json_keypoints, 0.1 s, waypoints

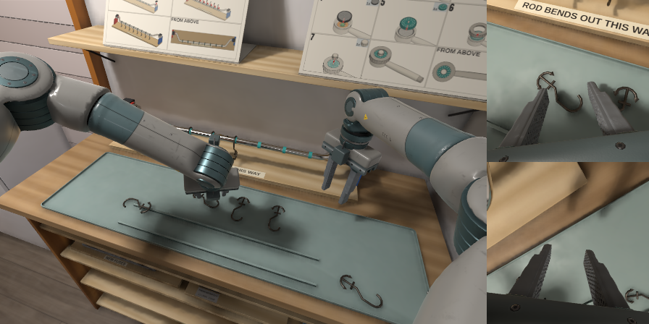R 753 -320 98, 0 0 -100, -65 -76 0, 50. L 690 18 48, 49 24 -84, 44 -90 0, 60. Base. Camera 196 -205 599, 75 20 -63, 28 -96 3
{"right": {"points": [753.6, -320.6, 218.0, 776.5, -293.5, 98.1, 730.4, -346.8, 97.9]}, "left": {"points": [630.9, -11.6, 149.0, 707.2, -18.6, 48.2, 672.1, 53.6, 48.6]}, "base": [0.0, 0.0, 0.000]}

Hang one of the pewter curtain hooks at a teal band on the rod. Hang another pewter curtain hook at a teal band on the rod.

{"right": {"points": [754.0, -320.2, 217.5, 776.9, -293.1, 97.6, 730.9, -346.4, 97.4]}, "left": {"points": [632.1, -8.7, 125.0, 708.6, -16.1, 24.4, 673.4, 56.0, 24.4]}, "base": [-0.1, -0.5, 0.000]}
